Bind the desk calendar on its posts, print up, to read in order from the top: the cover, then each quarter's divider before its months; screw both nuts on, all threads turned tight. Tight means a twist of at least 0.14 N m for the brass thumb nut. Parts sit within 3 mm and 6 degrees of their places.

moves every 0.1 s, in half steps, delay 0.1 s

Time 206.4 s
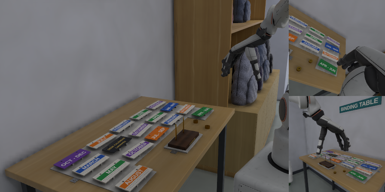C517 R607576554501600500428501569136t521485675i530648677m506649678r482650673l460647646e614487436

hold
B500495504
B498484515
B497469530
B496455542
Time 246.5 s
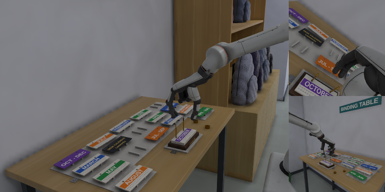C517 R534606518498600500413499550063t521524676i534609678m509609678r486558586l469557578e653514456

R397500472r500500503l500500502
R394502471500502500500r500500503l500500502
R395504472l501500502
R396506470r500499502l501500502
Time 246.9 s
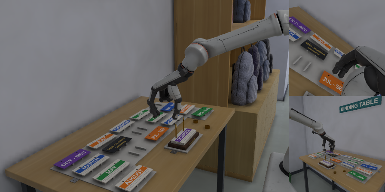C517 R513604512500600500414500551064t521524676i534609678m509609678r486558591l469557581e638513464

R397508472l501500502
R397510474l500500502
R397514472l500499502
R397514472
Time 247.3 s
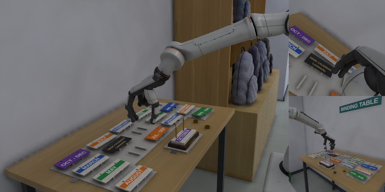C517 R490606505501600500414501551064t521524676i534609678m509609678r486557593l470556583e619515469

R395512472500502502500l501499501
R397512474
R395512472
R397512474
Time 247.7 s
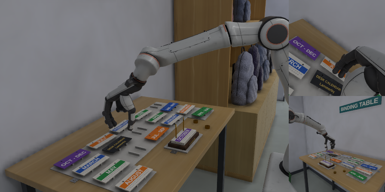C517 R467608498501600500414501552064t521524676i534609678m509609678r486557594l470555585e598523470

R399512474
R399514474
R403518475
R411524477
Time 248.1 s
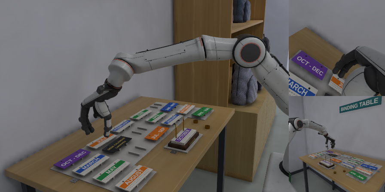C517 R445611492501600500414501552064t521524676i534609678m509609678r486557594l470555585e578537470

R426534482
R443546487
R465544491
R484532497502502502500
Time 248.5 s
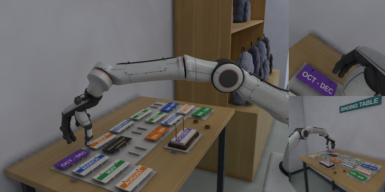C517 R429619487501600500415501552064t521524676i534609678m509609678r486557594l470555585e563556468

R498514502
R502504502500500502500
hold
hold
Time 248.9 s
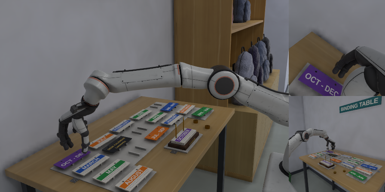C517 R426624486501600500415500552064t521524676i534609678m509609678r486557594l470555585e561559468

R502508500
R504518499
R504528499
R502528500
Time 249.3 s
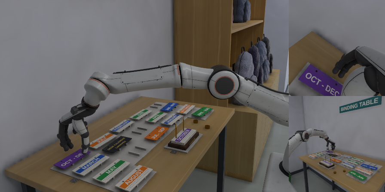C517 R426626486501600500415500552064t521524676i534609678m509609678r486557594l470555585e561559468

R502524502
R502514500
R504502501
hold
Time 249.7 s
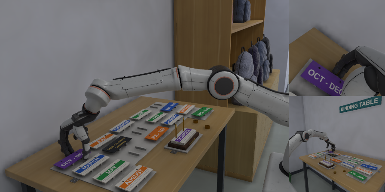C517 R426632486500600500415500552064t521524676i534609678m509609678r486557594l470555585e561560468

hold
hold
R502498500t500505500i500495500m500495500
hold
Ri500495500m500495500
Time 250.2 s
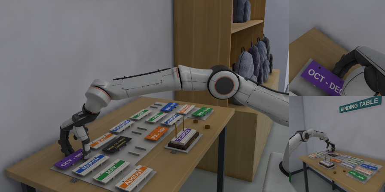C517 R426632486500600500415500552059t521526676i534607678m509607678r486557594l470555585e561560468

Rt500499500i500495500m500495500
Rt500501500i500499500m500499500
Rt500506499i499498499m500498499r500501497l500501497
Rt501509499r500500496l501500496
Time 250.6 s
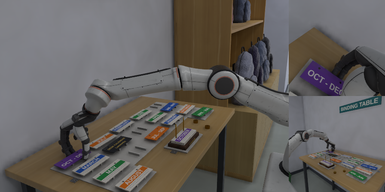C517 R426632486500600500415500552056t521526677i534603678m509603678r486557594l470555585e561560468

Rt501509499i499497499m500497499r500500496l501501496
R502490500i500496500r500500496l501501496
R502478500r500500496l501501496
R510458502r500500496
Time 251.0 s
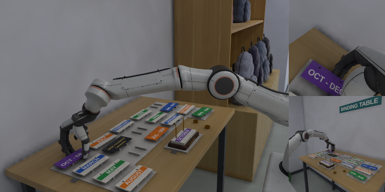C517 R426631486500600500415500552054t521528676i534604678m509604678r486557588l470557579e561560468

R523436507t500507499r500501496l500501497
R544434513r499501496l500500497
R566454519
R581472522r499501497l500501497
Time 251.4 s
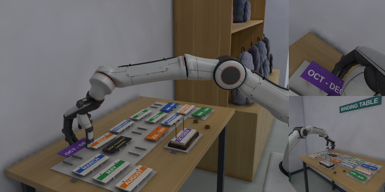C517 R433619488500600500415500552054t521528676i534604678m509604678r486558583l470557575e566552468

R591480524500498500500
R601480526
R605480528r500502498l500501499
R603480528498500498500
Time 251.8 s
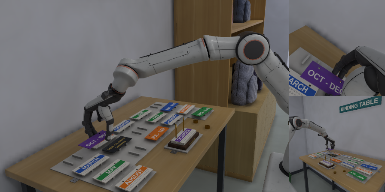C517 R452615494499600500414499551054t521528676i534604678m509604678r486558581l469558573e583533470

R603480528
R603480526r500502499
R605480528
R603482528498498498500
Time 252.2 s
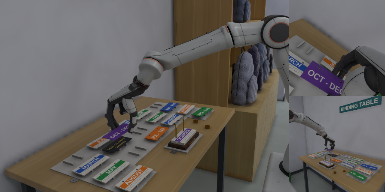C517 R474611500498600500414499551054t521528676i534604678m509604678r486561579l469559572e603521470

R605482528
R603480528
R603482528
R603486528
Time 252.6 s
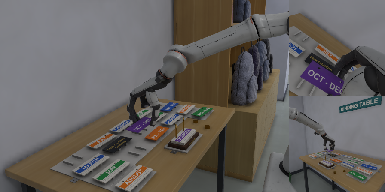C517 R496607507498600499414499551054t521528676i534604678m509604678r486561579l469559572e623514468

R603496528
R603502528500498498500
R601508528
R600510530
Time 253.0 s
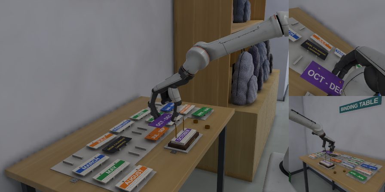C517 R518606513498600499413498550054t521528676i534604678m509604678r486561579l469559572e641513463

R587510525
R572506520
R550504516
R529502510
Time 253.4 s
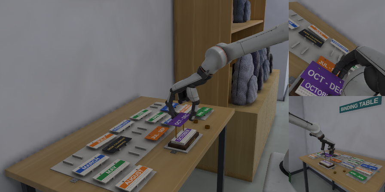C517 R536608518498600499413498550054t521528676i534604678m509604678r486561579l469559572e653514456

R513502505
hold
hold
hold
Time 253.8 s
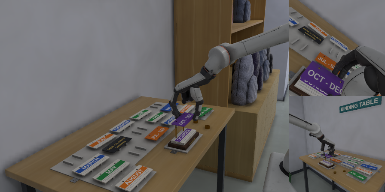C517 R539609519499600499413499550054t521528676i534604678m509604678r486561579l469559572e654515454

hold
hold
R500500500
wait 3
R500500502498500500500
R498502502496498499500
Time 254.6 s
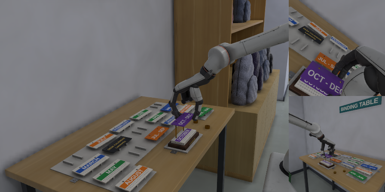C517 R538609519499600499413500550054t521528676i534604678m509604678r486561579l469559572e654515454

R500506500
R500508500
R502508500
R502508500
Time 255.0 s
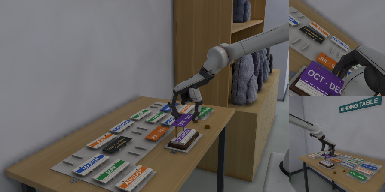C517 R538610519500600498413501549054t521528676i534604678m509604678r486561579l469559572e653514455

R502508500
R500508500
R500508500
R500506500
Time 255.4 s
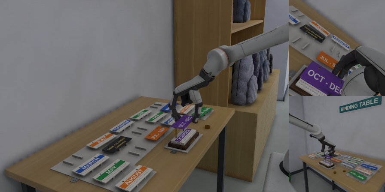C517 R538612519500600497413501549054t521528676i534604678m509604678r486561579l469559572e652514455

R502504500
R502502500
hold
hold
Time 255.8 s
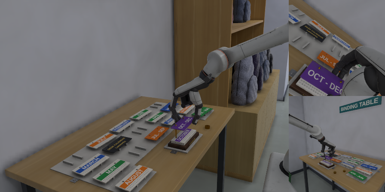C517 R538613519499600497413501549054t521528676i534604678m509604678r486561579l469559572e652514456

R500506500
R500516500
R502528500
R502536500500502502500
R500540500
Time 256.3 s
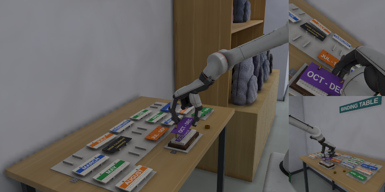C517 R538617519500600498413501549054t521528676i534604678m509604678r486561579l469559572e651514456

R500534500
R502528500
R502520500
R502514500
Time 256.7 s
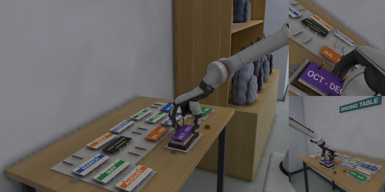C517 R538624519499600497413500550054t521528676i534604678m509604678r486561579l469559572e648513458

R500508500
hold
Rt502507499
hold
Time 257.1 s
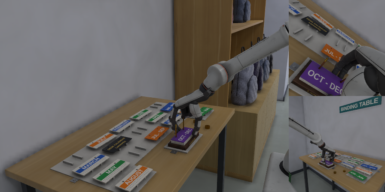C517 R538627519499600497413500550054t521528676i534604678m509604678r486561579l469559572e647513459

hold
R502502500t500503500i500498500m500498500
Rt499500500i499500500m500501500
R500500500t499499500i500501500
R500496500t500498500i500502500m500502500
R500484500t500498500i500502500m500502500
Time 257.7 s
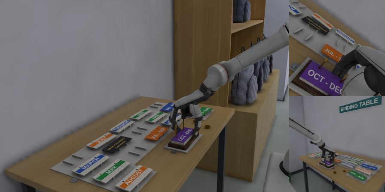C517 R538627519499600497413500550056t521527676i533605678m509605678r486561579l469559572e647513459

R502468500t500497500i500503500m500503500
R502442500t500498500i500503500m500503500r500499502l500499502
R501420504r500495505l501496504
R504410519r500497508l500499506
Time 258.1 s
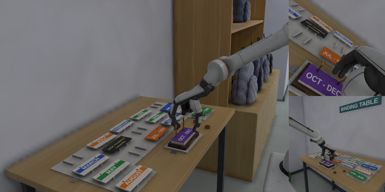C517 R538620519498600497413500550062t521525676i534608678m509608678r486561580l469559573e650514457

R509416538500498498500r500499505l501499504
R513448568r500500504l500501505
R518480595r500500503l501498506
R520498606
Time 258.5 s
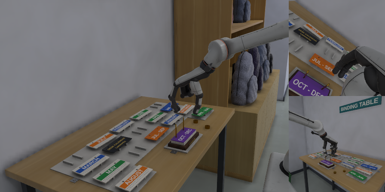C517 R540603527499600498413500549063t521524676i534609678m510609678r486558587l469557579e651514455

R522500608r500500503l501499504
R522504606502500500500r500500503
R522506606504500499500r500500503
R523510604r500500503
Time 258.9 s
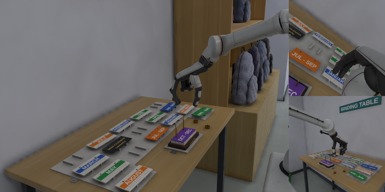C517 R544604551499600497413501549063t521524676i534609678m510609678r486557591l470555584e639513464

R523514604
R521518604502500500500
R521520604
R521520602504500501500
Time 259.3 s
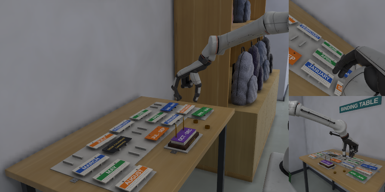C517 R548607574500600497413501549063t521524676i534609678m510609678r486557594l470556585e631514478

R521522600
R520528598504500501500
R519536591
R515546572
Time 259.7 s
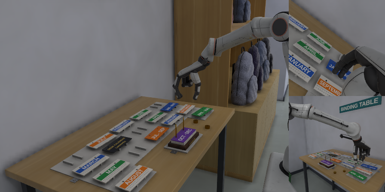C517 R552612596500600498412501548063t521524676i534609678m510609678r486557594l470556585e625520495

R511550551504500499500
R505542525
R502526509
R500512498
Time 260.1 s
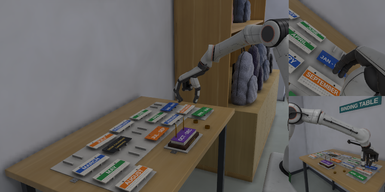C517 R554622609500600499412501548063t521524676i534609678m509609678r486557594l470556585e622526507

hold
hold
hold
hold
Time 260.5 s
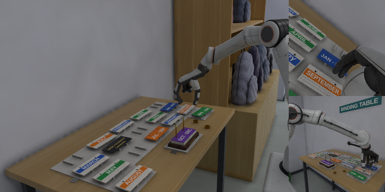C517 R554624609500600500412500548063t521524676i534609678m509609678r486557594l470556585e622526507

hold
hold
R501496496
hold
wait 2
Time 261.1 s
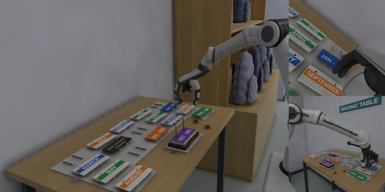C517 R554624609500600500412500548063t521524676i534609678m509609678r486557594l470556585e622525507

R500508498
R500518498
R500528498
R500530498
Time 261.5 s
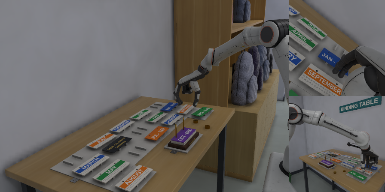C517 R554627609500600500412500548063t521524676i534609678m509609678r486557594l470556585e622526507

R501524496
R502514498
R502504498
hold
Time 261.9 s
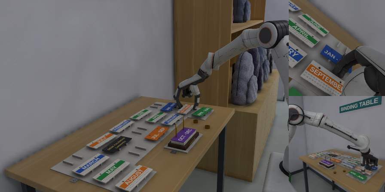C517 R554632609500600500412500548063t521524676i534609678m509609678r486557594l470556585e621527509

R500498498
hold
Rt500503500i500496500m499497500
Rt500505500i500494500m499495500
hold
Rt500504500i500494500m500495500
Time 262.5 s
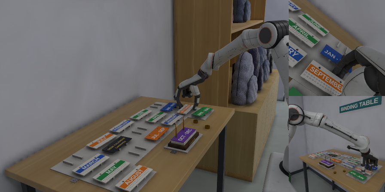C517 R554632609500600500412500548057t521527677i534605678m509605678r486557594l470556585e621527509

Rt500499500i500499500m500495500
Rt500502500i500498500m500499500l500500499
Rt501507499i499497499m500499499r500500496l500500497
Rt501510499i499496499l501501496
R500496498t501510499i499495499m500497499r500500496
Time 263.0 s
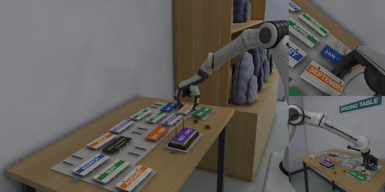C517 R554632609500600500412500548055t521526677i534603678m509603678r486557593l470556584e621527509

R500486498i500495499r499500496l501501496
R501470496t500508499m500496499r499500496
R499446485r500500496l501501497
R495430471r500501496l500501497
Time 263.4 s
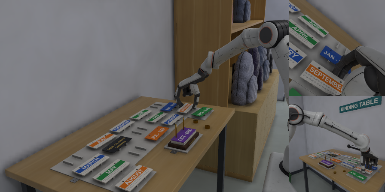C517 R554629608500600500412500548054t521528677i534603678m509603678r486557587l470557579e621526508

R491436443
R486452416t501508499r500501496l500501497
R482464401498500502500
R481466399r500501497l500501497
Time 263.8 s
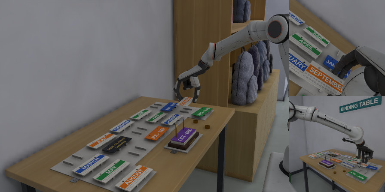C517 R552616597500600500412500548054t521528677i534603678m509603678r486558583l469558576e625520496

R481468399
R480470401498500500500r499502498l500501498
R481470399
R482472401496500499500
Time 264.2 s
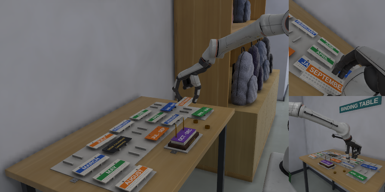C517 R548609575499600500413499548054t521528677i534603678m509603678r486559580l469559573e631514478

R483480399
R481492399
R481502399498500500500
R479508396
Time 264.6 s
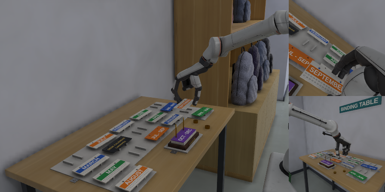C517 R544605553499600500413499549054t521528677i534603678m509603678r486560580l469560572e639513464

R481510399496502501500
R482510403
R484510413
R487508430
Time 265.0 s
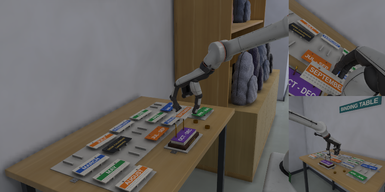C517 R540607531499600499413499550054t521528677i534603678m509603678r486560580l469560572e649514456

R491506451
R494502470
R496502487
R501500496
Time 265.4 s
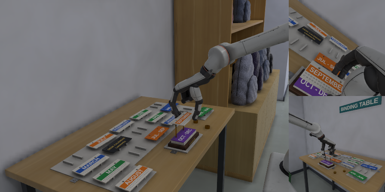C517 R538609519499600499413499550054t521528677i534603678m509603678r486560580l469560572e654514454

hold
hold
hold
hold
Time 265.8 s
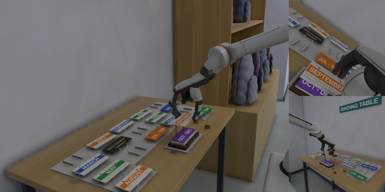C517 R538609519498600498413500550054t521528677i534603678m509603678r486560580l469560572e654515454

R500500502
R502500502
R502500502
hold
hold
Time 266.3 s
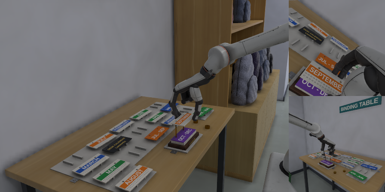C517 R538609519498600498413500550054t521528677i534603678m509603678r486560580l469560572e654514454

hold
R500502500502502498500
R500504502503502496500
R500506500
R500508500
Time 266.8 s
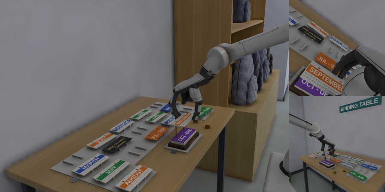C517 R538610519500600499414500551054t521528677i534603678m509603678r486560580l469560572e653514455

R500510500
R500508500
R500508500
R502508500
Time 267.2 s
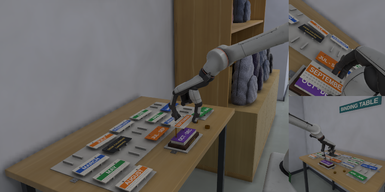C517 R538612519500600499414500551054t521528677i534603678m509603678r486560580l469560572e653514456

R502506500
R500504500
R500502500
hold
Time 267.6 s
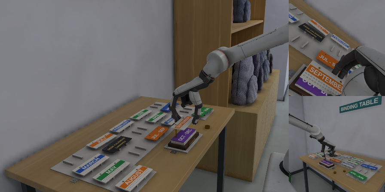C517 R538613519500600499414500551054t521528677i534603678m509603678r486560580l469560572e652514456

hold
R502506500
R502516498
R502528498
R502534500
